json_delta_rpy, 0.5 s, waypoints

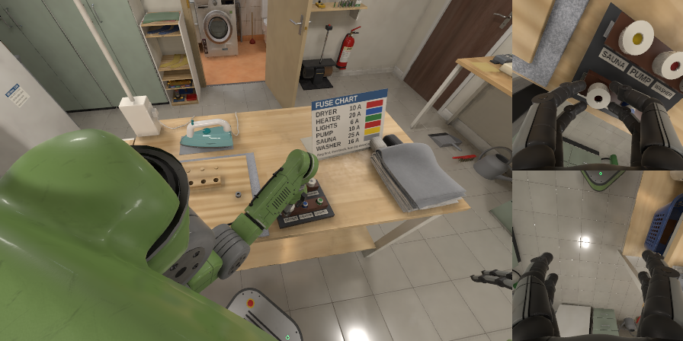R 468 -413 205, 0 1 -100, 58 81 1, 126, tips 18 -74 147, 18 74 147, -18 74 147, -18 -74 147. L 458 159 69, 0 0 -100, 98 -20 0, 33, tips 18 24 147, 18 -25 147, -18 -25 147, -18 25 147. Base. Head 37 53. Camera 92 44 769, 48 37 -80, 60 -80 0

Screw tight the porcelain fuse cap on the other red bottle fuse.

{"right": {"position": {"x": 0.1, "y": 0.0, "z": 0.0}, "ring": {"ring_x": 0.0, "ring_y": 0.1, "ring_z": 0.0}}, "left": {"position": {"x": 0.4, "y": -0.3, "z": 0.1}, "rotation": {"roll": 0.1, "pitch": 0.4, "yaw": 61.9}, "index": {"index_x": 0.0, "index_y": -0.8, "index_z": 0.1}, "middle": {"middle_x": 0.0, "middle_y": 0.0, "middle_z": -0.1}, "ring": {"ring_x": 0.0, "ring_y": 0.4, "ring_z": 0.1}}, "head": {"pan": -0.1, "tilt": 0.0}}
